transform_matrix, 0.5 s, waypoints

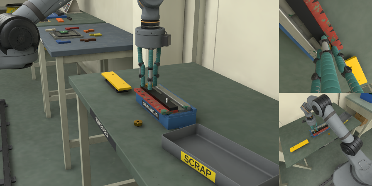R 652 90 86, 0 0 -100, -98 -19 0, 33. Base. Camera 181 -938 467, 36 86 -35, 92 -39 0
matrix: 0.193 -0.981 -0.002 0.652 -0.981 -0.193 0.004 0.090 -0.005 0.001 -1.000 0.086; gripper: 0.033
base: 0.000 0.000 0.000

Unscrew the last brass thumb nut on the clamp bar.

matrix: -0.800 -0.600 0.002 0.651 -0.600 0.800 0.002 0.091 -0.003 0.001 -1.000 0.086
base: 0.000 -0.001 0.000
